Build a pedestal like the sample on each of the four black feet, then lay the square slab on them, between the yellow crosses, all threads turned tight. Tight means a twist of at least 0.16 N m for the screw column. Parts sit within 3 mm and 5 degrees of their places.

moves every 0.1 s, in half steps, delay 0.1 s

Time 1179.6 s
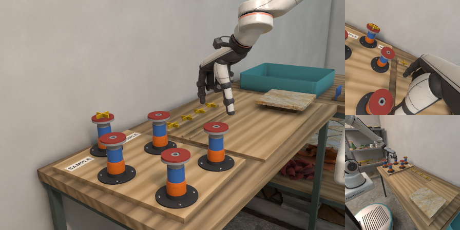C520 R532585509501600499445501584074t521501678i521632678m509562605r486557593l470556584e643471468

R510510606501492502500t500508499i500490499
R510512606503492501500t500511500i500489500
R508512606503492501500t500512500i500494500
R508512606504492503500t500511500i500494500
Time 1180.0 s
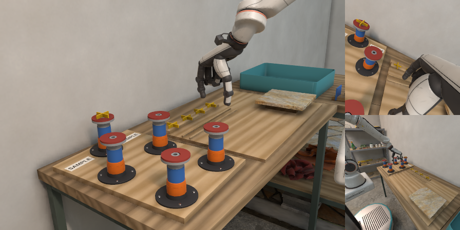C520 R534588532501600499440502580059t521510677i521618678m509562605r486557593l470556584e637472473

R510512606504494503500t500501500
R511512604503494501500t501506500i501490500m500500497r500500498l500500498
R509512605503492501500t500502500i500499500m500500501r500500501l500499500
R509512605503492501500t500506500i500495500m500500499r500500499
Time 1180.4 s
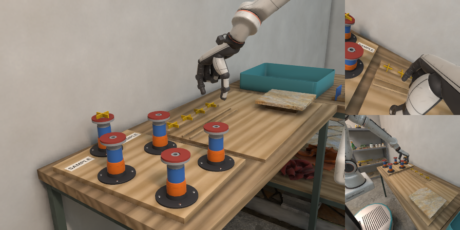C520 R535591555501600499435501576048t522517677i522611678m509562604r486557592l470556584e630474482

R509512605503492501500t500501500i500504500m500500502r500500501
R509512605503492501500
R509514605503494501500m500500501r500500501
R510514602503494501500
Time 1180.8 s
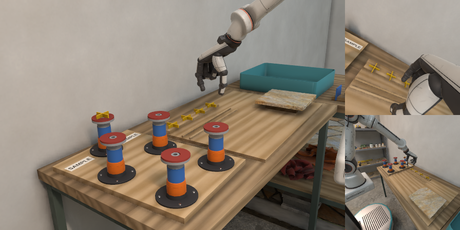C520 R537594578501600499430502571047t522520677i522613678m509562606r486557593l470555584e624479495

R508514603503492501500
R508514603504492503500
R508516603502492504500
R508520601501492502500
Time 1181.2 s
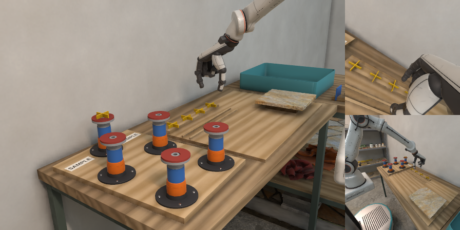C520 R539597601501600499426501567047t522519677i522614678m509562606r486557594l470555584e619487510

R505528596503492501500
R506540589503492501500
R505554578501492502500
R504564558501492502500
